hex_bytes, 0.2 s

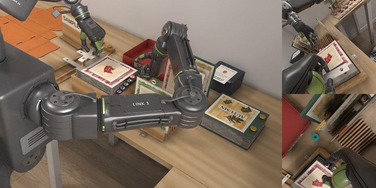R 46 703 1063, -74 47 49, 39 88 -26, 25, tips 15 27 125, 24 67 126, 7 67 125, -10 40 66, -22 39 60. L -138 720 1150, 0 100 0, -80 0 59, 9, tips 17 -30 107, 18 -62 108, 6 -45 62, -10 -43 56, -22 -42 51. Base. Camera 1632, 4 62 79, 100 -7 0

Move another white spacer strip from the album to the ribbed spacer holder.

8028CF864800800800BCD8008008008008008008008008008008008008008008008238907927FC80571EFFF800800800800800800800800800800800800800800800800800800
